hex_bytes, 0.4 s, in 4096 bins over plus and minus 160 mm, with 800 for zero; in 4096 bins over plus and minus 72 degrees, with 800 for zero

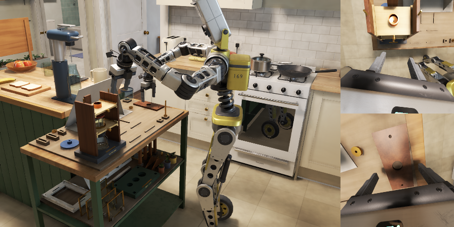R -142 730 2028, 0 100 0, 55 0 83, 110. L -220 435 1324, -24 94 24, 70 0 71, 60. Base. Camera 804, 0 38 92, 100 -1 0

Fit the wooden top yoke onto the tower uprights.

80780899280180080D010800800800800800800736800800800
